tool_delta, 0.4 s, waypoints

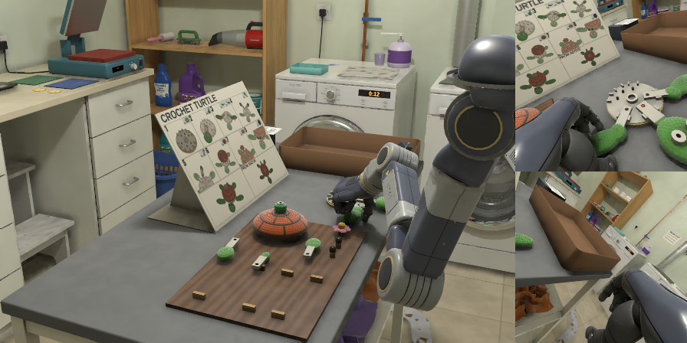R 518 551 1439, -9 94 33, -26 -34 90, 27, tips 15 18 124, 15 75 125, 6 44 74, -10 40 66, -21 39 60. L 230 580 1279, 13 94 31, 81 8 -59, 27, tips 15 -18 124, 15 -76 125, 6 -44 73, -10 -40 64, -21 -38 57. Base. Camera 597, 0 35 94, 100 0 0

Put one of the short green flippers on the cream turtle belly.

R500500500500500500501t500500500i500501500m500500500r500500500l500500500 L504498471501498509502t500502500i500498500m500501501r500500501l500499501 B500500500
